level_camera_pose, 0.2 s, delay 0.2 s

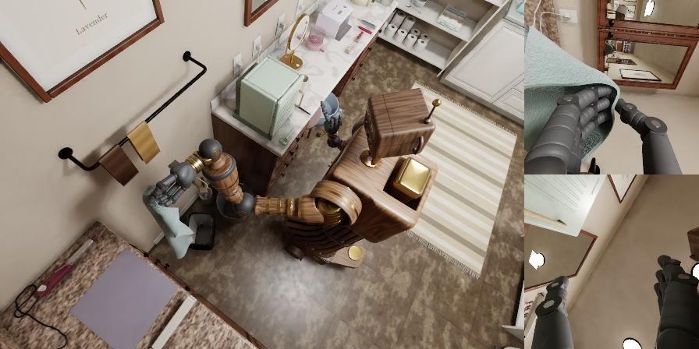R 451 1048 863, -41 -90 18, 29 -31 -91, 126, tips 0 -75 145, 23 74 147, 0 74 147, -23 74 147. L -242 768 261, -63 0 -77, 0 -100 0, 5, tips 0 12 145, 23 -10 146, 0 -11 147, -23 -9 147. Camera 2105, 9 90 42, 99 -10 0
R613762466459410518529469409126t500500500i500500500m500500500r500500500 L439692315437500423500400500005t500500500i500500500m500500500r500500500

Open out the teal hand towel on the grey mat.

L435701313430500428500400500002t500499500i500501500m500502499r500501500
